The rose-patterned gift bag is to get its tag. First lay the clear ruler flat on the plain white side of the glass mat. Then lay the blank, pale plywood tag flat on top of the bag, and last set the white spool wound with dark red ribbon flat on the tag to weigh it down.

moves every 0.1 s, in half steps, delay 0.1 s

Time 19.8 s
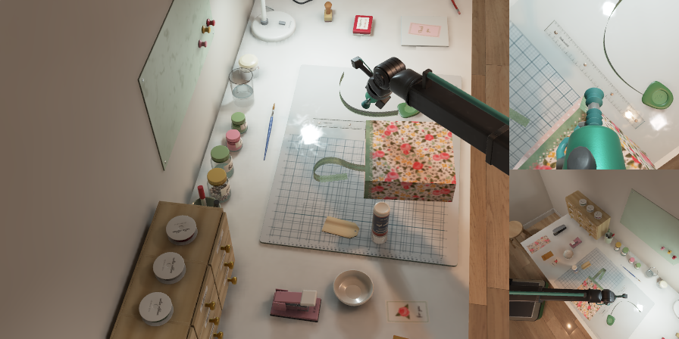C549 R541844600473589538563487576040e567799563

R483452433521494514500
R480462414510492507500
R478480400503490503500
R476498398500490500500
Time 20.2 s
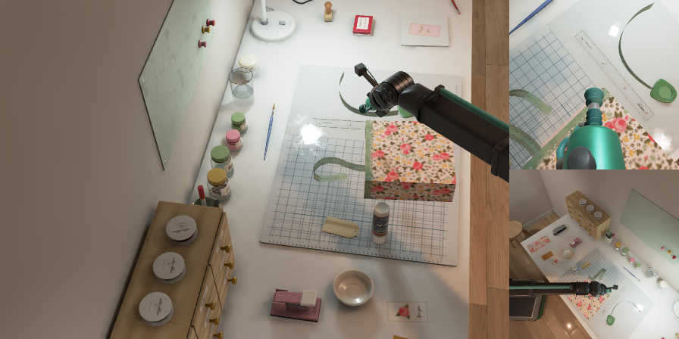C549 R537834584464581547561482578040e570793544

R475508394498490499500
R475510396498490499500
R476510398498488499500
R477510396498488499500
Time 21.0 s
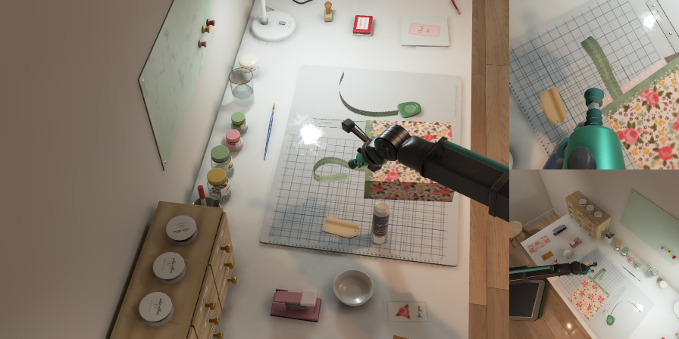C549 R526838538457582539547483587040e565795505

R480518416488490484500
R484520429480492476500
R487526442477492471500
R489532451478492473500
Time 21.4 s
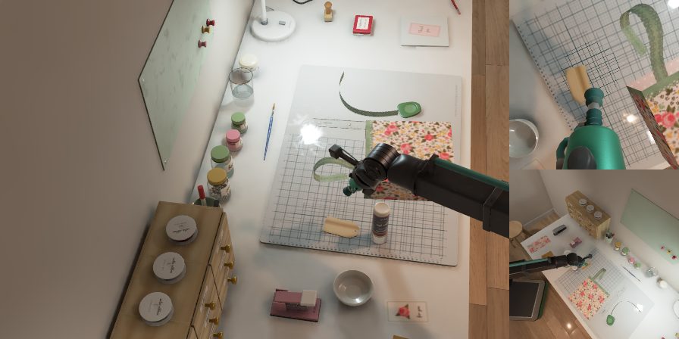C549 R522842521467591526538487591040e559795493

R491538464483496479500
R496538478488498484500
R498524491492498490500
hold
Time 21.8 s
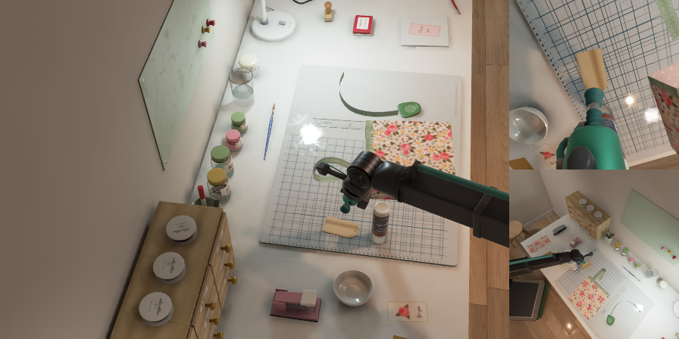C549 R520850514480597515534493594040e550799492

R500502500
hold
R500504500
R497518503497500497500
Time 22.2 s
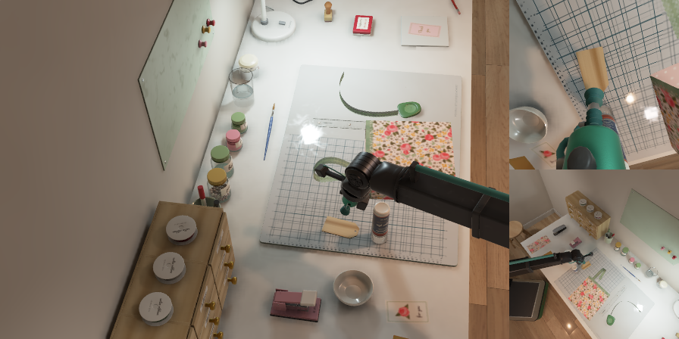C549 R520851514481597514533493594040e549800492

R492538506492500490500
R490556508488500482500
R492564506486500477500
R495564503485500479500
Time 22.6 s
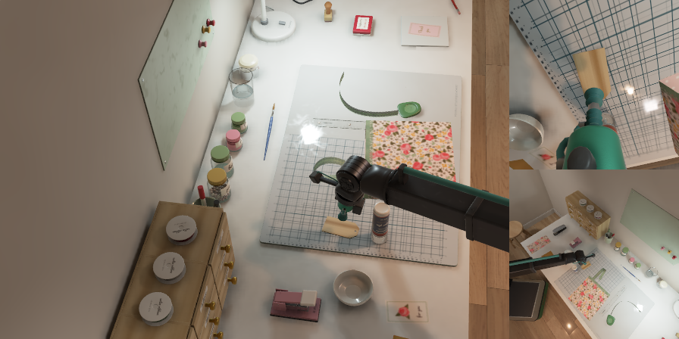C549 R519860515490599508533496594040e545806496

R498554501488500484500
R500538500
R500524500497500497500
R502510501
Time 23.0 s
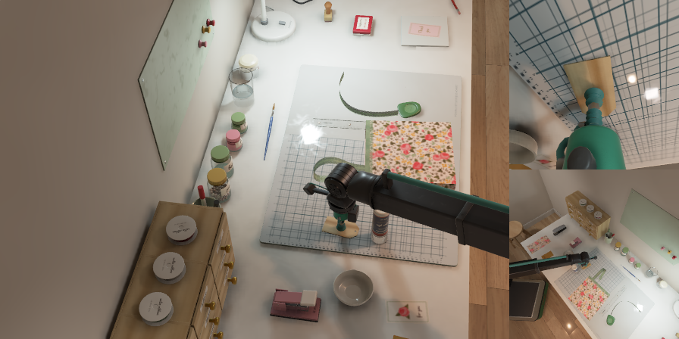C549 R518870515500600500533500594040e538816500

hold
R500500500500500500460
hold
hold
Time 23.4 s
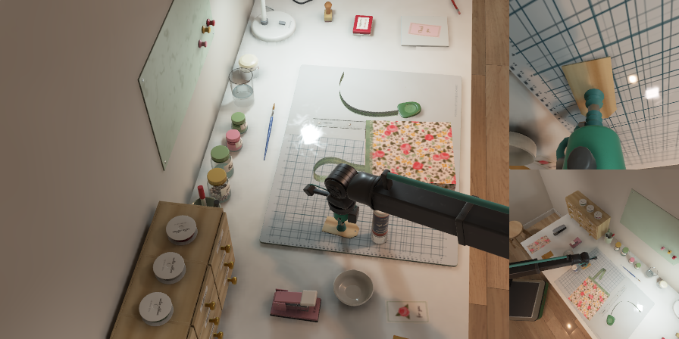C549 R518871515500600500533500594040e538817501

hold
hold
hold
hold
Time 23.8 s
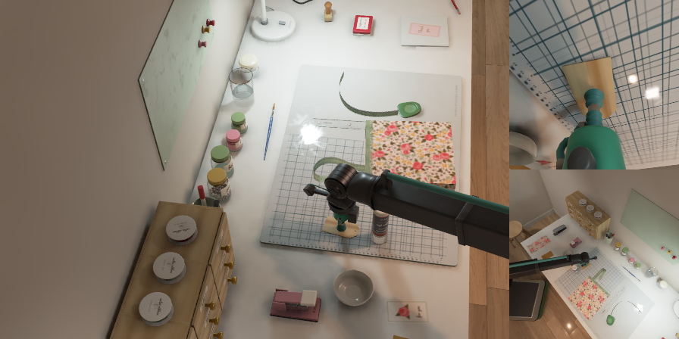C549 R518871515500600500533500594000e538817501

hold
R500478500505500505500
R500456500509500511500
R500446500515500521500
R500450500519500528500
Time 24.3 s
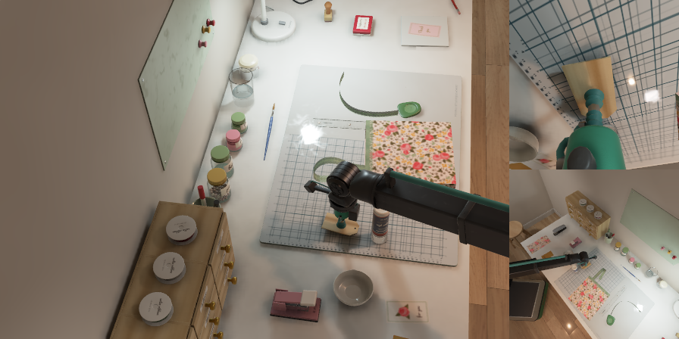C549 R518866515496600503533498594000e540813499

R500448500523500531500
R500450500521500529500
R500454500518500526500
R500462500512500518500
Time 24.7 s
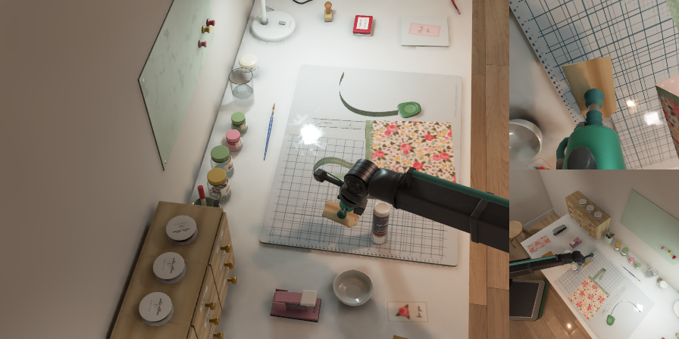C549 R518855515475595518534491594000e550805492

R500478500506500510500
hold
R499500502
hold
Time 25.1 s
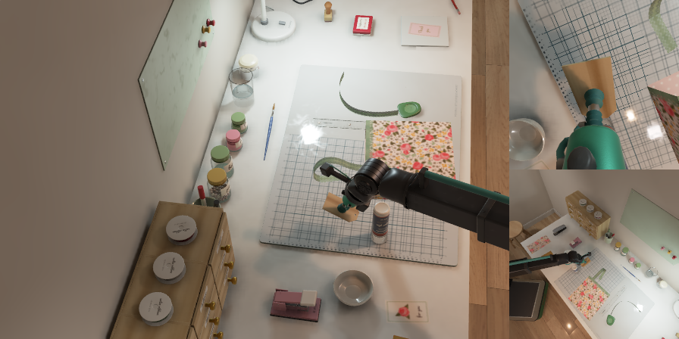C549 R518850515467591524535488593000e554802489

R502496501502500501500
R502478501506500508500
R501456502510500515500
R508436508514502518500
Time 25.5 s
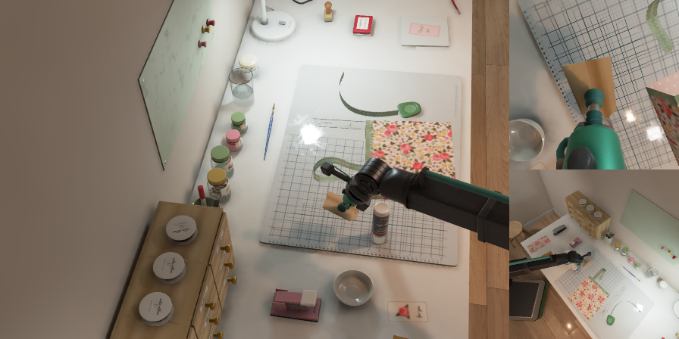C549 R518848515465590525535487593000e555800488

R517428515516504519500
R535426532511506513500
R553430550503510505500
R565456566499512502500
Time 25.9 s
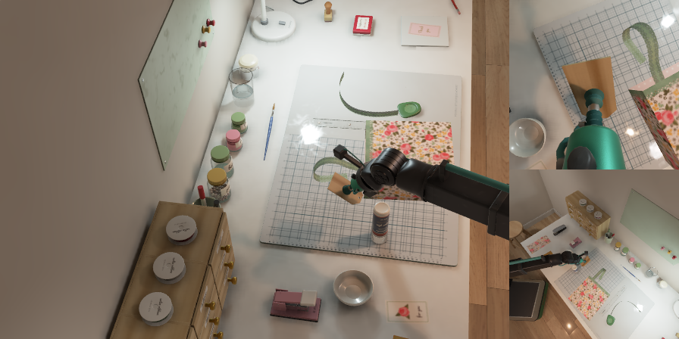C549 R523833519455582535539483590000e564790487

R573484574500514500500
R578506578501516498500
R577520575499516498500
R572530570492514492500
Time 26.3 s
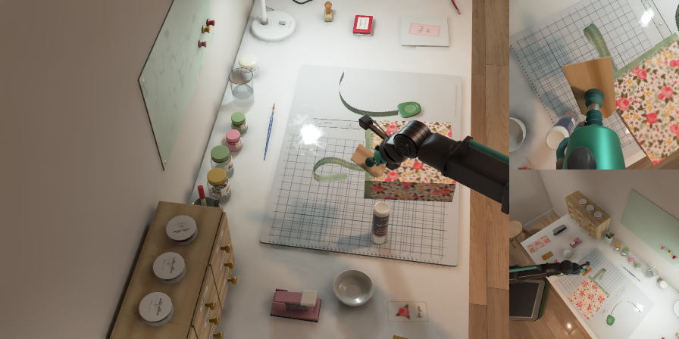C549 R538828534459582539549484586000e576786498

R567532566484512483500
R559530558477512477500
R549528549473510476500
R544528543471508476500
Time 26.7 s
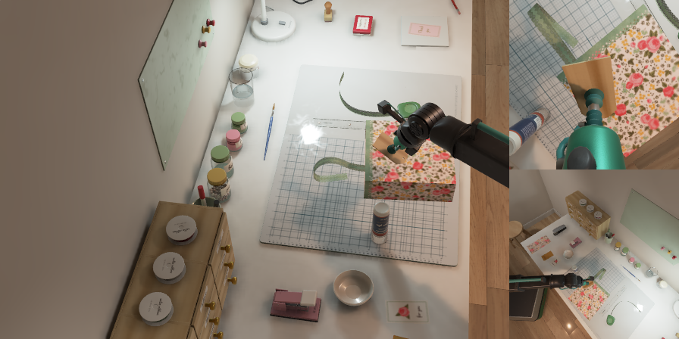C549 R553834548471590533555487582000e583788513

R541530540471508476500
R541536538470508475500
R539542540469508477500
R529548531476506481500
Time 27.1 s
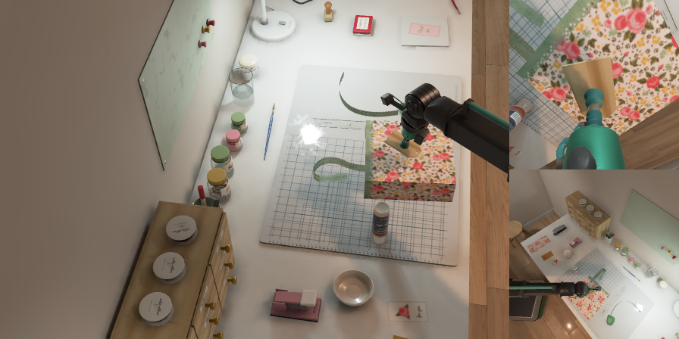C549 R563841557490599513559495581000e583791531

R519550520483504487500
R510542509491502493500
R501526502
R501510498
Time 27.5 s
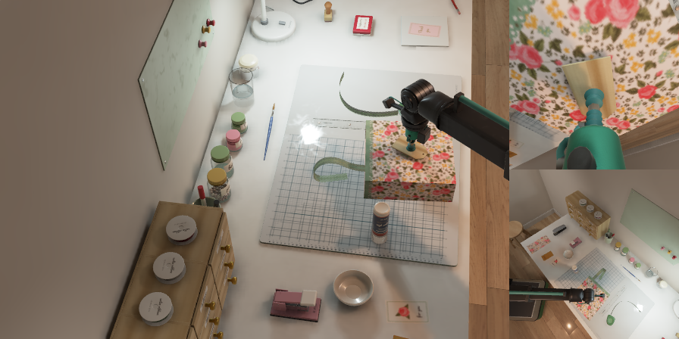C549 R567851562500600500561500579000e582799542

hold
R500502500
hold
hold
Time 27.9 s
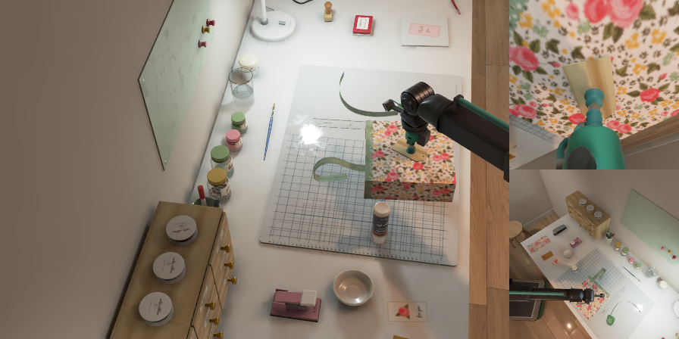C549 R567852562500600500561500579000e582801542

hold
R500500500500500500530
hold
hold
hold
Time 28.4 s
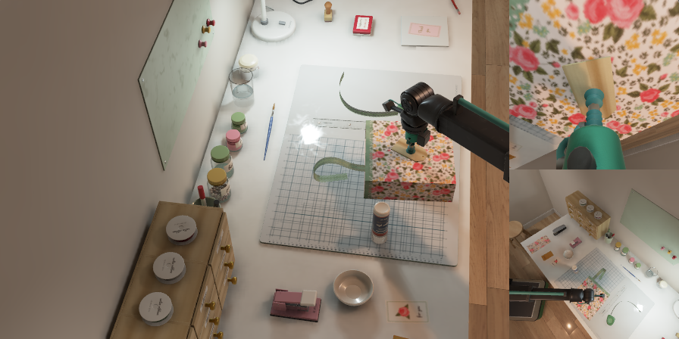C549 R567852562500600500561500579000e582801542

hold
hold
hold
hold
R493478496503496503500
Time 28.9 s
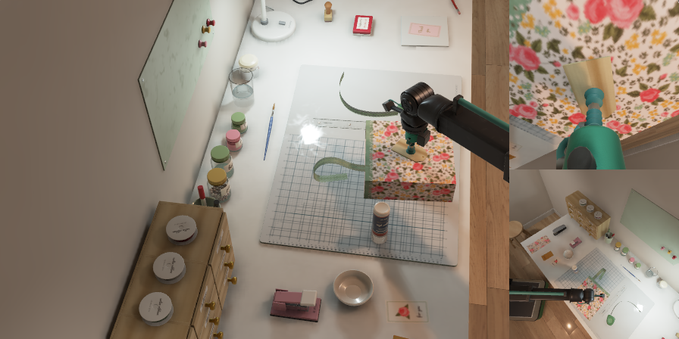C549 R567852562500600500561500579040e582801542

R482456489509492507500
R470450481518488511500
R459458474524486517500
R454466471528484520500
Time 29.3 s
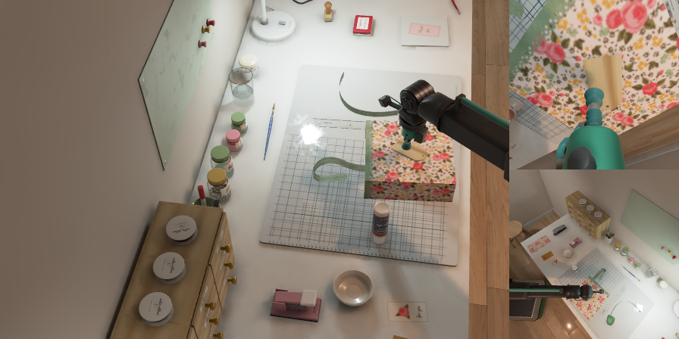C549 R563844559493599509556496583040e581794536

R456470471528482520500
R457472474528482518500
R456476473528482518500
R454476471528482518500
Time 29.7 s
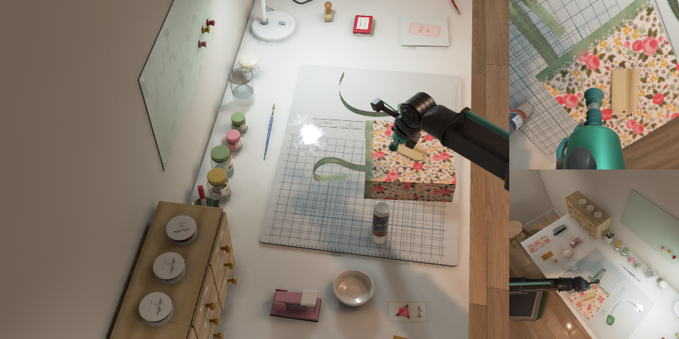C549 R553838553477593528546485588040e580790522

R452474470526480518500
R441472465523476513500
R431468458521472506500
R422466451517470498500
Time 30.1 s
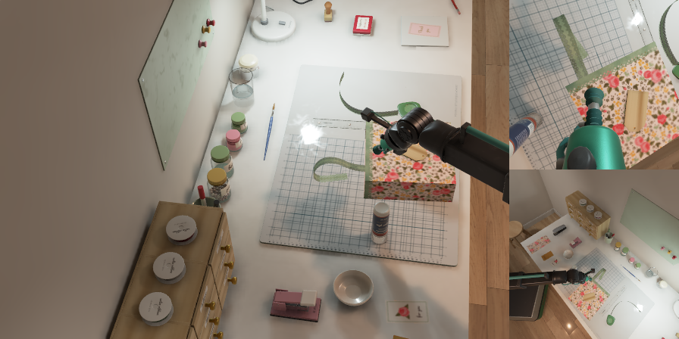C549 R541832546462584540533472590040e577790510

R421466449512468493500
R420466451511466491500
R419466448513464491500
R419468448513464491500
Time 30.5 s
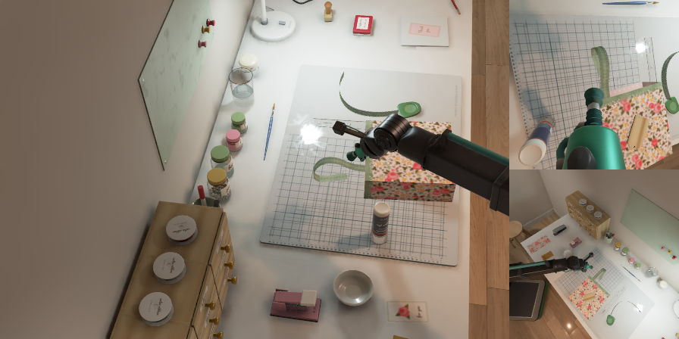C549 R523824535457582538508461592040e565784501

R420468451513466491500
R422468451513466491500
R422470451513466491500
R420470451515466492500
